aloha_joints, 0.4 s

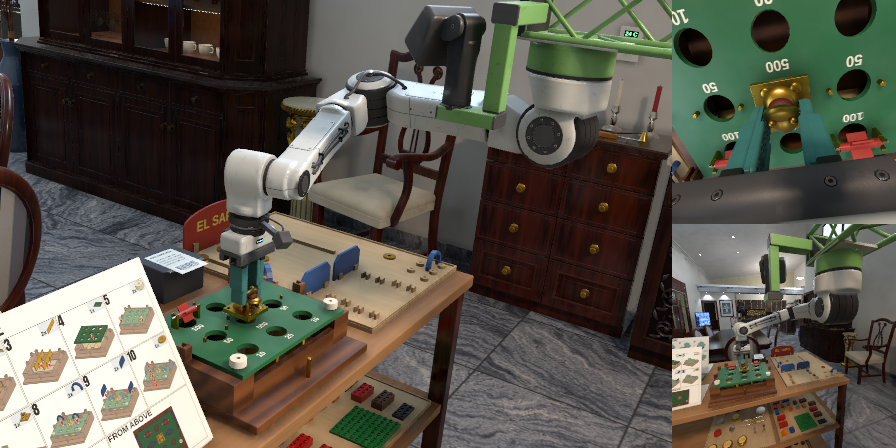R joints 6 91 -107 107 86 -74 102, 739 325 135, 0 0 -100, 0 100 0, 31. Torso joints 479. Base. Camera -2 1268 720, 48 -80 -35, -84 -54 8
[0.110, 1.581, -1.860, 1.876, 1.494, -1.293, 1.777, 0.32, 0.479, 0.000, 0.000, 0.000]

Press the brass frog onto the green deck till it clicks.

[0.107, 1.568, -1.869, 1.869, 1.480, -1.287, 1.777, 0.19, 0.479, 0.000, 0.000, 0.000]
